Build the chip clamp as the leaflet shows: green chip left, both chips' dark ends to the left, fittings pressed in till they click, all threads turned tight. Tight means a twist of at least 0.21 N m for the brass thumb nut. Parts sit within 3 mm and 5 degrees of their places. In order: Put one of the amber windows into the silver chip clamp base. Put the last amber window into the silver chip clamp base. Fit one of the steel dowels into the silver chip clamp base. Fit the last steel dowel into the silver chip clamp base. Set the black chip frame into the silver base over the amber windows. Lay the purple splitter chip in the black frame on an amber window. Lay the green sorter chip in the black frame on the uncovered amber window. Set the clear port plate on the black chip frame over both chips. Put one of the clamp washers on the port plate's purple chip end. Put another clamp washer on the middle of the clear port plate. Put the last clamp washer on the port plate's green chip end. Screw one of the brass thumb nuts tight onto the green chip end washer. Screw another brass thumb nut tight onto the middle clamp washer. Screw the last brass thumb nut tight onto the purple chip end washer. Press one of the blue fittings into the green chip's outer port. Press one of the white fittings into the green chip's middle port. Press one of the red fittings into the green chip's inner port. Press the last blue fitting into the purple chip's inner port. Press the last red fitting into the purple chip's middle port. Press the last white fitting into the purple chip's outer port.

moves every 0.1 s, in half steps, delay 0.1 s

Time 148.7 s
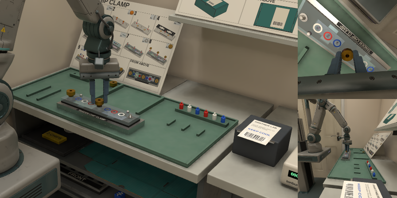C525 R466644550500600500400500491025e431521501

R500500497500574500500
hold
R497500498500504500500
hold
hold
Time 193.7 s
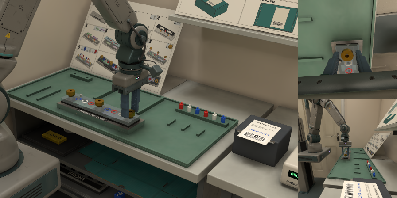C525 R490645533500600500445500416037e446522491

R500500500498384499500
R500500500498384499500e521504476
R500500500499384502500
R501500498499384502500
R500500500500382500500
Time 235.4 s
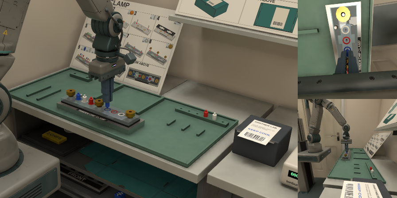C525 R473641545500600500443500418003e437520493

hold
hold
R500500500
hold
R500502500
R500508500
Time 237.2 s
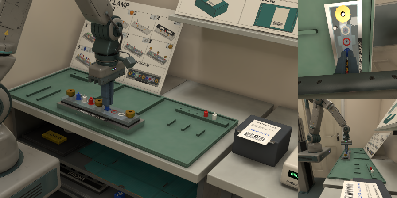C525 R473643545501600500443501418003e438521494

hold
R500494500500500500512
hold
hold
hold
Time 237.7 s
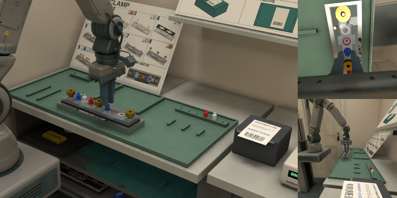C525 R473643545500600500443500418015e438520494

hold
hold
R503484500
R507470500
R528474503
R552490504
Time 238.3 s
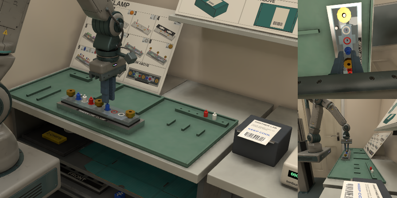C525 R474639545500600500443500418015e437519493

R580498507
R597500507e560528510
R606502509
R607502510
R604500511
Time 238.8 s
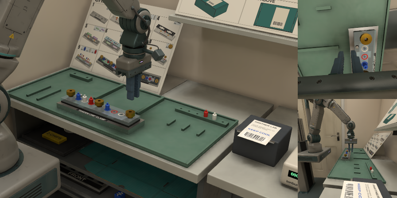C525 R494638547500600500443500418015e448525495

R606500509
R607500507
R606500509
R604500511
R604502511
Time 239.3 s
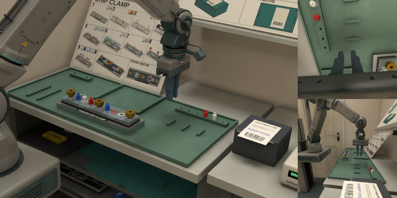C525 R523638549500600500443500418015e464536499

R596506509
R581510508
R555522506
R530532503
R512526501
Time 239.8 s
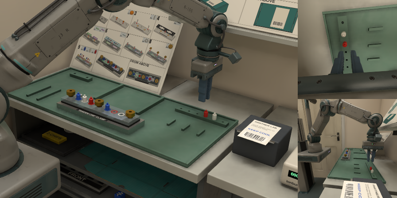C525 R545640551499600500443500418015e478551503

R504512501e508508496
hold
hold
hold
hold
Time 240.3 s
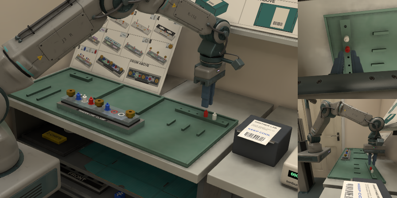C525 R547644551500600501443500418015e480554503

hold
R498510499
R498520499
R500524500
R500520500
R500512500
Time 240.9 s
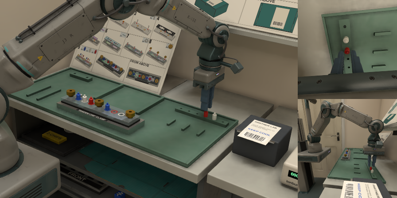C525 R547647551500600501443500418015e481555504

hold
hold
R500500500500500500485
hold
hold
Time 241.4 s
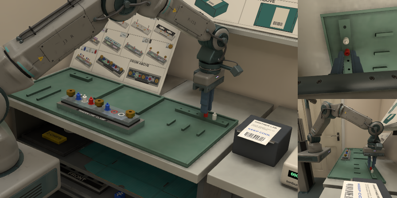C525 R547649551500600501443500418015e481555504

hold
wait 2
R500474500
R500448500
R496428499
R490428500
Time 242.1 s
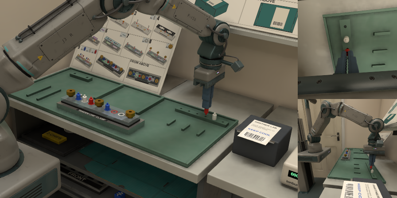C525 R547644551500600501443500418004e480553503

R472446497
R449470492
R424488488
R406496485
R398498483
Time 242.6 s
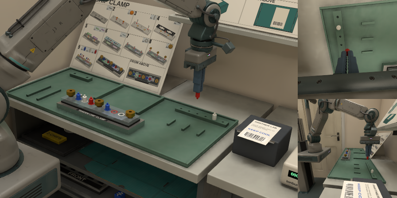C525 R537632550500600501443501418003e470542500

R395498484e439446475
R395500484e442452474
R396500482
R396498485
R395498487
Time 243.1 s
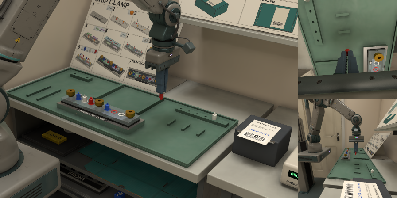C525 R512632546501600500443501418003e454527494

R396500485
R399502485
R417510488
R439520492
R465534494
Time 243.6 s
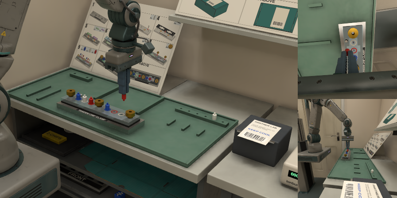C525 R485632542501600500444501417003e438519489

R484540498
R496532499
R500514500
hold
R500500500
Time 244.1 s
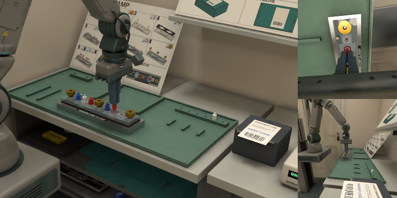C525 R478640541500600500443500418003e439520491

hold
hold
R500504500
R500508500
R501512498
R500512500
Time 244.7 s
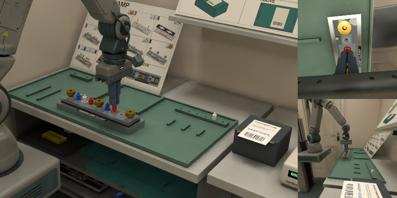C525 R478641541500600500443500418003e439520492

R500508500
R500504500
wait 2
R500512500
R500520500
R500526500
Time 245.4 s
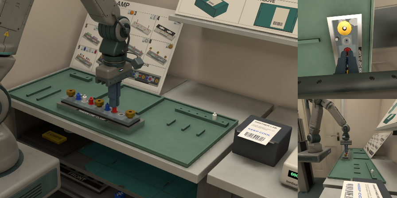C525 R478643541500600500443500418003e440521493

R500534500
R501534498500500503500
hold
hold
R501522498
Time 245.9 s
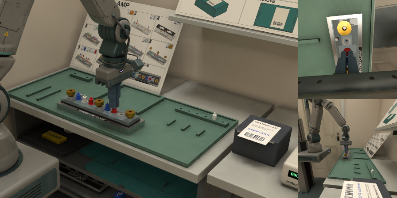C525 R478643541500600501443501418003e441521493

R501514498
R501504498
R501498498
R500496500
hold
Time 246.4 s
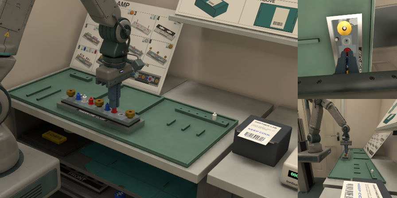C525 R478643541499600501443500418003e441521493

hold
R501496498500500500512
hold
hold
hold
hold
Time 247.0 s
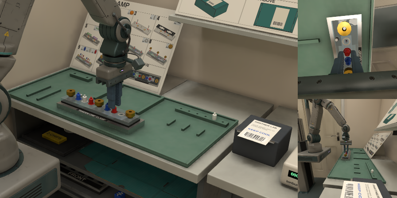C525 R478643541500600500443500418015e440521493

hold
R502484501
R509468502
R529472502
R552488504
R580500507e550520507
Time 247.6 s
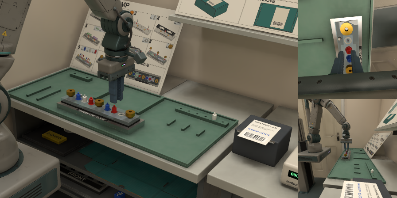C525 R481638541500600500443500418015e439520491

R598500509
R607500507
R608502509
R606502509500500497500
R607502507
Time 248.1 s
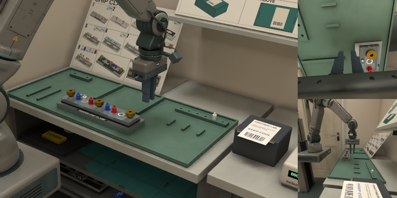C525 R506638543499600500444500417015e454528494

R607500510
R607500510
R607500510e564560511
R604500508e564564511
R597504507e558566513
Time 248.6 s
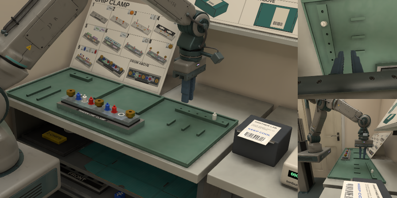C525 R534638546500600500443500418015e471541498

R584510508
R557522507
R530532503
R512526501
R504512501
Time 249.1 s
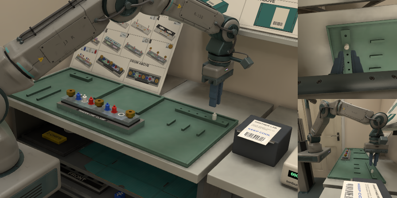C525 R552641547499600500443500418015e482556502

hold
hold
R500510500
R498522499
R498526499
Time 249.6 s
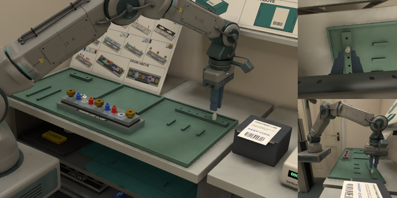C525 R553645547500600500443500418015e483557502

R499520502
R499512502
hold
hold
R500500500500500500485
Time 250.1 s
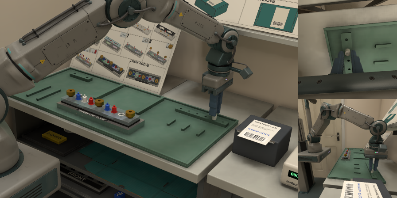C525 R553649547500600500443500418015e484559502

hold
hold
hold
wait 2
R500474500
R500448500
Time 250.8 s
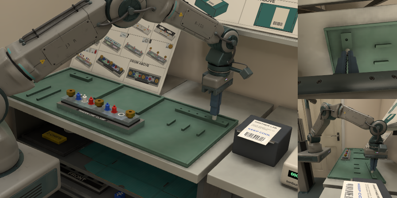C525 R553649547500600500443500418003e484559502

R497428498
R491428498
R471446496
R448468493
R423486490
